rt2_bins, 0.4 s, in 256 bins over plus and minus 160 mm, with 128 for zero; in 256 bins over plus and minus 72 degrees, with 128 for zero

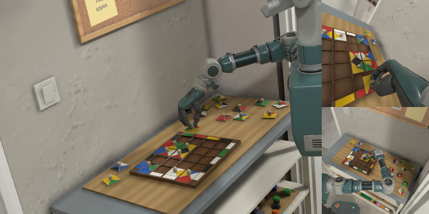R 500 -347 913, 1 0 -100, 90 43 1, 5, tips 15 35 124, 25 55 126, 6 55 125, -10 42 58, -22 41 52. Base. Camera 43 1323 1691, 30 -88 -37, -95 -26 -16

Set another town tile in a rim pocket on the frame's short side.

0 122 140 113 128 128 130 255 128 128 128 128 128 128 128 128 128 128 128 128 128 128 128 128 128 128
